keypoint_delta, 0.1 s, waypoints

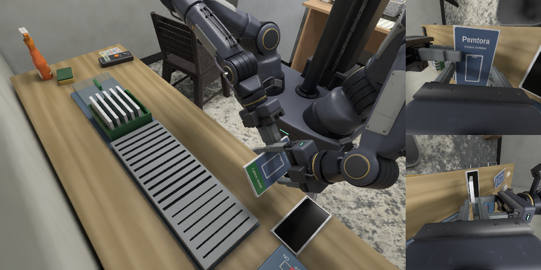R 200 482 415, 45 71 -55, 45 -71 -55, 19. L 197 502 368, -46 70 55, 44 71 -55, 85. Base. Camera 1449, 1 73 68, 100 -2 0

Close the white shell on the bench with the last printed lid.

R498497502497505504501498498 L502504496497495505504507496 B500500500
